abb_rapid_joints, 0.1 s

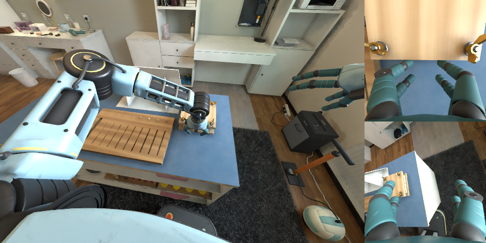R joints 101 68 -76 101 -85 77 -46, 554 -284 1092, 51 27 -82, -7 -93 -35, 112, tips 19 -66 131, 19 66 131, -19 66 131, -19 -66 131. L joints 104 22 -117 101 -97 65 -3, 489 60 842, 25 3 -97, 12 -99 0, 44, tips 18 30 132, 19 -30 131, -19 -29 131, -19 30 131. Torso joints 629. Base. Head 17 50. Camera 126 21 1330, 62 19 -76, 29 -96 0
T_ROB_R: MoveAbsJ [100.6,68.2,-76.1,100.8,-85.2,77.2,-45.9], vmax, fine, tool0;
T_ROB_R: g_MoveTo 111.7;
T_ROB_R: Set_thumb [18.6,-66.0,130.9];
T_ROB_R: Set_index [18.6,65.7,130.9];
T_ROB_R: Set_middle [-18.6,65.5,130.9];
T_ROB_R: Set_ring [-18.6,-65.6,130.9];
T_ROB_L: MoveAbsJ [103.8,22.4,-117.0,101.3,-96.6,65.0,-2.9], vmax, fine, tool0;
T_ROB_L: g_MoveTo 43.9;
T_ROB_L: Set_thumb [18.4,30.3,131.6];
T_ROB_L: Set_index [18.6,-29.8,131.4];
T_ROB_L: Set_middle [-18.6,-29.4,130.9];
T_ROB_L: Set_ring [-18.6,29.9,131.2];
Set_torso [628.5];
Set_base [0.0,0.0,0.0];
Set_head [16.9,49.6];

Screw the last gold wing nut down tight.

T_ROB_R: MoveAbsJ [100.6,68.3,-76.1,101.0,-85.2,77.2,-45.9], vmax, fine, tool0;
T_ROB_R: Set_thumb [18.6,-65.3,131.4];
T_ROB_R: Set_index [18.6,65.5,131.4];
T_ROB_R: Set_middle [-18.6,65.4,131.4];
T_ROB_R: Set_ring [-18.6,-65.4,131.4];
T_ROB_L: MoveAbsJ [104.7,22.6,-116.8,103.1,-97.0,65.8,-1.0], vmax, fine, tool0;
T_ROB_L: g_MoveTo 45.1;
T_ROB_L: Set_thumb [19.2,30.7,131.6];
T_ROB_L: Set_index [18.6,-29.9,131.1];
T_ROB_L: Set_middle [-18.6,-29.6,130.8];
T_ROB_L: Set_ring [-18.6,30.2,131.2];
Set_base [-0.1,0.0,0.0];
